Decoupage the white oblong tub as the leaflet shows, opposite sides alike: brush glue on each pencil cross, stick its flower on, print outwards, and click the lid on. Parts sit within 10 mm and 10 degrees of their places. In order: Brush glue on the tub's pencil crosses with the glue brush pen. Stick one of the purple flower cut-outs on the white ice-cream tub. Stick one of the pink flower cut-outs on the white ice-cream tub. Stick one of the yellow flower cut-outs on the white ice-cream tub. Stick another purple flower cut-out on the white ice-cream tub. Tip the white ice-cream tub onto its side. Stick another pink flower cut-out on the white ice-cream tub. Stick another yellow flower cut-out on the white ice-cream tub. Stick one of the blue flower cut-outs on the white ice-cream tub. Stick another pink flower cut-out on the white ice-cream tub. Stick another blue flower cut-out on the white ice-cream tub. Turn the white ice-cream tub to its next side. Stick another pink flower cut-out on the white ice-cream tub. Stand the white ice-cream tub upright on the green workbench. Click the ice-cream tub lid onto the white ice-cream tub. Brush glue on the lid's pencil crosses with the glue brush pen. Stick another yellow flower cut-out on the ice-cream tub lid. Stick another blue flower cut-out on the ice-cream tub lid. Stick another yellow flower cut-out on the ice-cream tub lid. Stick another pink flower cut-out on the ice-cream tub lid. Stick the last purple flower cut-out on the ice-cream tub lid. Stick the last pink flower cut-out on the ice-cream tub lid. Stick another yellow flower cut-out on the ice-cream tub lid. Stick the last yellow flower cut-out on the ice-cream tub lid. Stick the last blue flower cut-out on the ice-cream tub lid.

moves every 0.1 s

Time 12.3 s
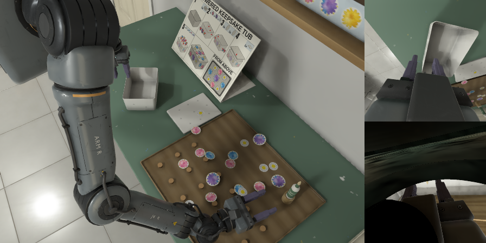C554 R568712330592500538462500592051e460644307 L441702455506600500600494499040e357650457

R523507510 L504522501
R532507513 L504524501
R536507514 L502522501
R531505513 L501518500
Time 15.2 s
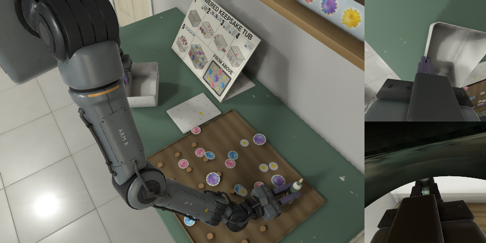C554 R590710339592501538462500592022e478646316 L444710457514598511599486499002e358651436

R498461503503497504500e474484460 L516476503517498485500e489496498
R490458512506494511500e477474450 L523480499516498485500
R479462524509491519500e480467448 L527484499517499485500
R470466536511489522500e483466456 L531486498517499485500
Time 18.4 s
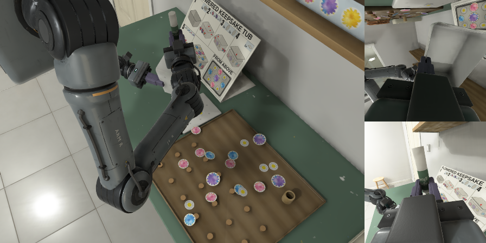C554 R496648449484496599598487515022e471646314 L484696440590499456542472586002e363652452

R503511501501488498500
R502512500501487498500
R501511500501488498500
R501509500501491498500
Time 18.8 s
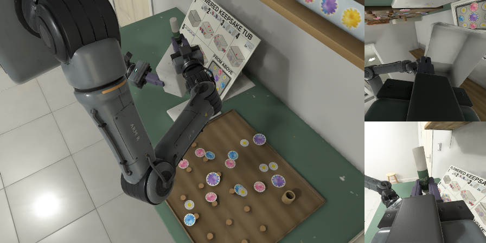C554 R498653450467495594593483532022e483645318 L484696440590499456542472586002e363652452

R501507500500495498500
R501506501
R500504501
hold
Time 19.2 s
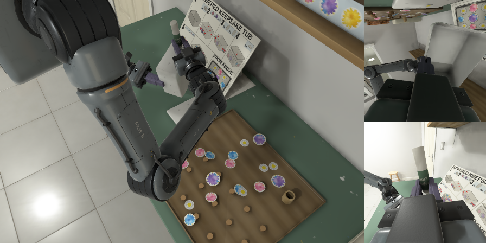C554 R498655450464496593592482535022e487645319 L484696440590499456542473586002e363652452

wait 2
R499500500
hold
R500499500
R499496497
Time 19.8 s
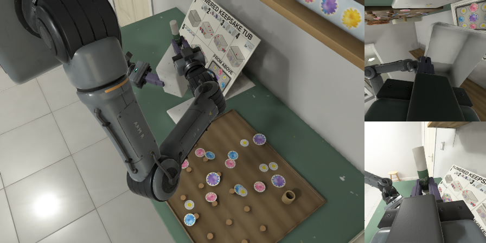C554 R497655450464496593592482535022e487645319 L484696440590499456542473586002e363652452

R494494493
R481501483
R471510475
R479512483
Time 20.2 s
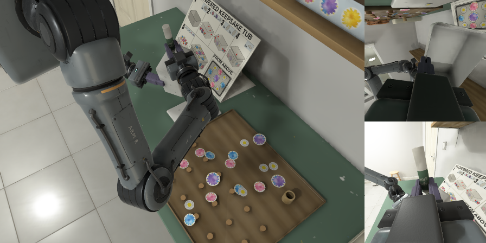C554 R492655444464496593592482535022e481643311 L485696440590499456542472586002e363652452

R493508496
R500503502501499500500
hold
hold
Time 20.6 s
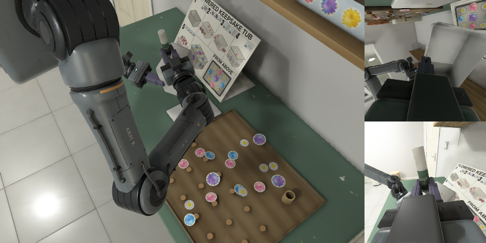C554 R488658442464495593592482535022e480643311 L484696440590499456542472586002e363652452

R500500500
R500495499
R500488498
R501478501e497500499
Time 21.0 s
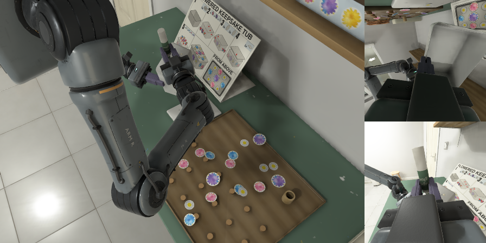C554 R488655441464495593592482535022e480643310 L484696440590499456542472586002e363652452

R504472507 L500501501502500499500
R510478520 L500506504511500493500
R514488530 L501512506521500488500
R509495522 L502513509525500487500
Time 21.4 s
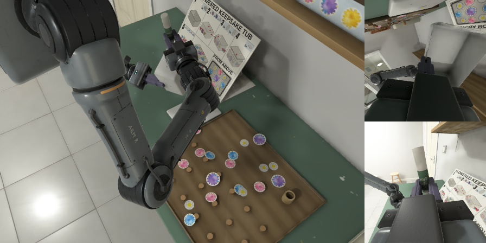C554 R492646449463495593592482535022e483645317 L484699441590497456538454580002e365652455

R503499507 L503513509525500487500
L504513507525500487500
L506511509525500486500
L507509512525500486500
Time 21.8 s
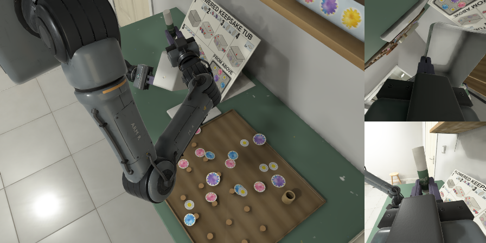C554 R493646451464495593592482535022e484646319 L486704445589496454525420555002e371651463

L507508513525500487500
L507506512525500487500
L507504513525500486500
L507503514525500486500
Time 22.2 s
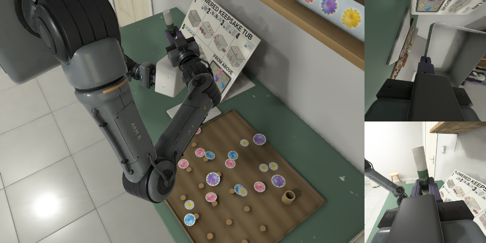C554 R493646451464495593592482535022e484646319 L489707451588495453505402519002e377649470

R501501502 L508501514525500487500
R507506514 L508499514525500487500
R512511526 L507498513523500487500
R510518521 L504498509514500492500
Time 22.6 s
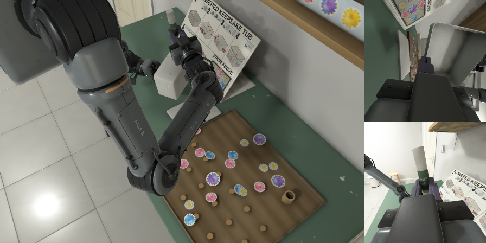C554 R495649457463495593592482535022e487647325 L493707457587495451484403482002e382647476

R504522508 L502499503
R500516500 L499501497500500500500
hold
hold
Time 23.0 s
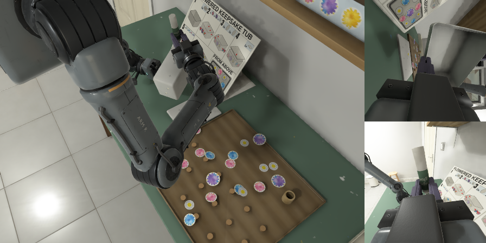C554 R496655459464495593592482535022e488647327 L493707457587496450483404478002e383647477

R500500500
R500501500
R499505501 L500500500
R499508502
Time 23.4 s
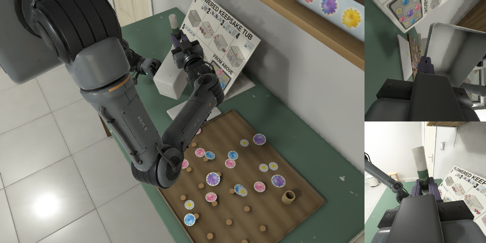C554 R496656459464495593592482535022e488648328 L493707458587496450483404478002e383647477

R499508502
R500507502
hold
hold
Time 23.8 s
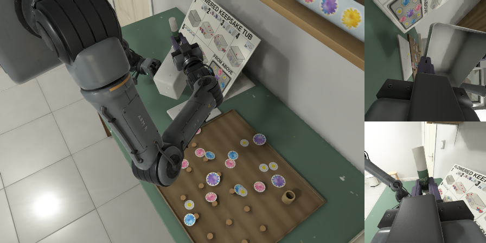C554 R496659460464495593592482535022e488648329 L493707458587496450483404478002e383647477

hold
R500501500
hold
R500501500
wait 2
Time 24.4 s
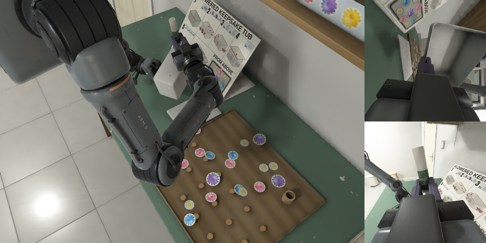C554 R496659460464495593592482535022e488648329 L493707458587496450483404478002e383647477

R500501500
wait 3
R499497497
R497495490
R492503474
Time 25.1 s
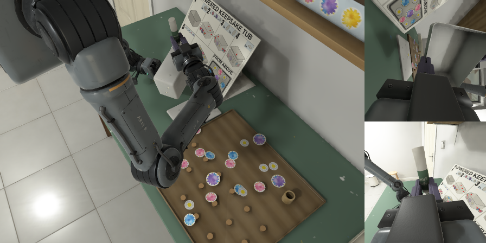C554 R496658459464495593592482535022e487647327 L493707458587496450482404478002e383647477

R488513462
R491513473
R497508493
R500504503
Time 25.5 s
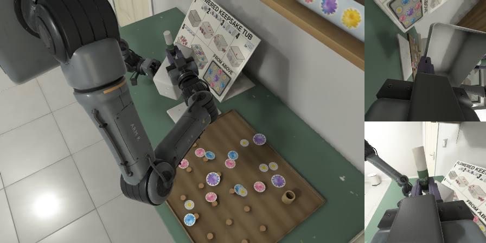C554 R492663447464496593592482535022e483645317 L493707457587496450483404478002e383647477

hold
hold
R500500499
R500497497
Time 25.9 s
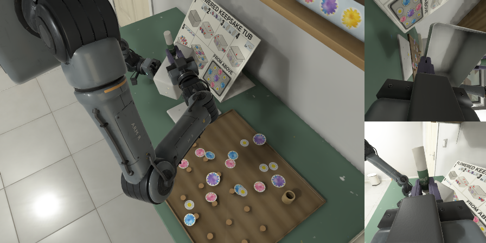C554 R492663447464495593592482535022e484645317 L493707458587496451483404478002e383647477

R497495491
R492503475
R488512462
R492513473
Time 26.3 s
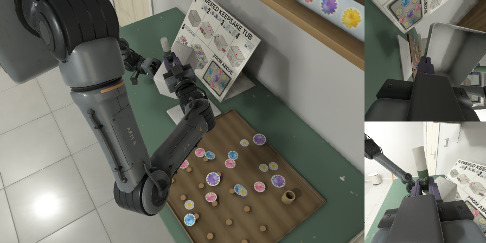C554 R489665437464496593592482535022e480642308 L493707458587496450483404478002e383647477

R498508493
R500503503
hold
hold
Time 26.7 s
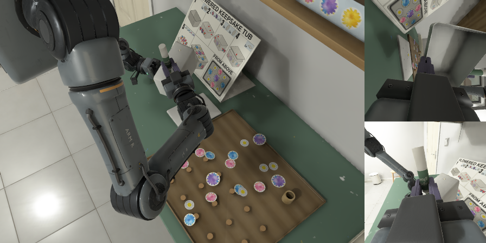C554 R488667435464495593592482535022e480641307 L493707458587496450483404477002e383647477

R500500500
R500495499
R500488498
R500477498
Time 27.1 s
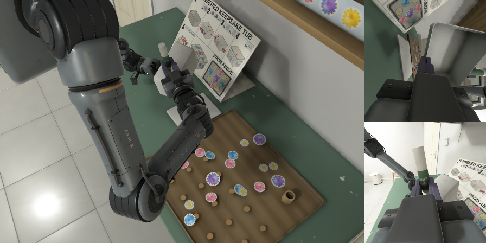C554 R488665435464495593592482535022e480641306 L493707458587496450483404478002e383647477

R501467500e495498494 L501500501502500499500
R503462505 L504497506511500494500
R506463512 L506494511520500489500
R513476524501500500500 L507492513524500486500
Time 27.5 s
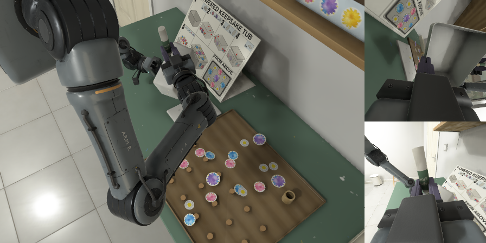C554 R490649437464496593592482535022e480640306 L495706460586496450474411463002e384646479

R518491531 L507491512525500486500
R512498522 L506490512525500486500
L505488510525500486500
L504487507525500486500
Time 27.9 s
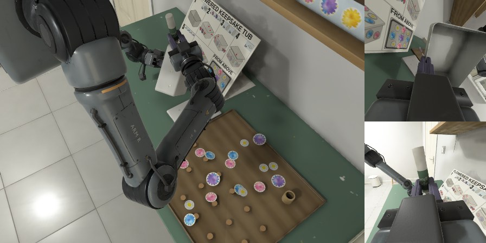C554 R495646446463495593592482535022e485644314 L497702465586497448459436436002e384643485

L503487506525500487500e496490516
L503486506525500487500e495489516
L503485505524500486500e494490514
L502484502524500486500
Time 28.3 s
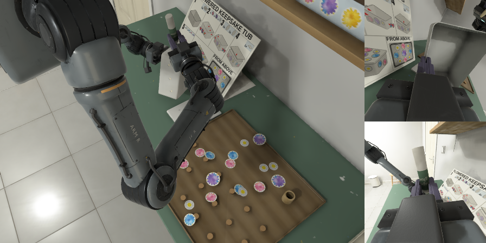C554 R494646446464495593592482535022e484644314 L499695467585500447448480417002e382638492

R500500500 L500484501524500486500
L499484500525500486500
R501501501 L499486498523500487500
R503509506 L500491499513500492500
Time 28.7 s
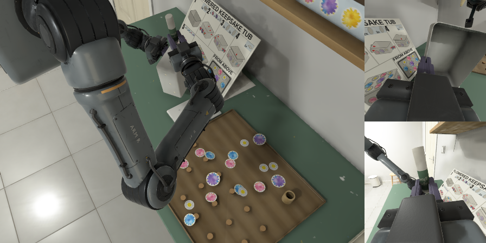C554 R495647446464495593592482535022e485644314 L499688467585502448449524417002e379634497

R506516510 L500497500
R505512508
L500500500500500500500
L500500499
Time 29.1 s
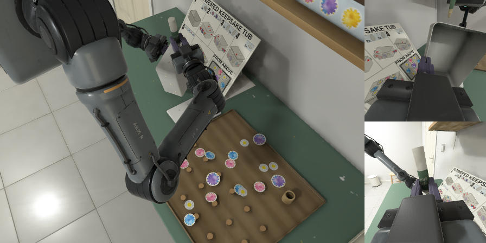C554 R496651449464495593592482535022e486645318 L499688467585502448450528418002e378633498

hold
hold
R502505502
R503510503
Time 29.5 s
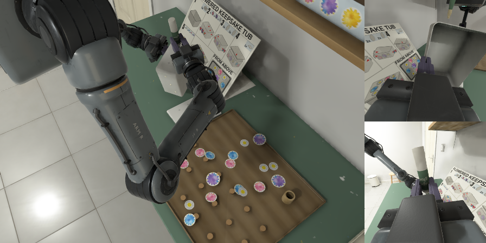C554 R497652449464495593592482535022e486645318 L499688467585502448450528418002e378633498

R502509503
R501507502
hold
R500501500
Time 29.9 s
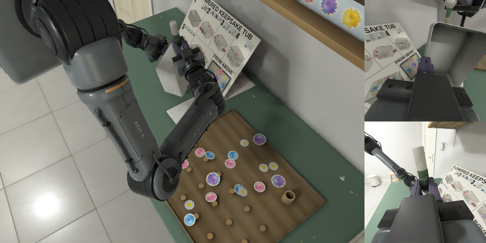C554 R497655450464495593592482535022e487645319 L499688467585502448450528418002e378633498

hold
hold
R499501500
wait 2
R500500500
R498497498
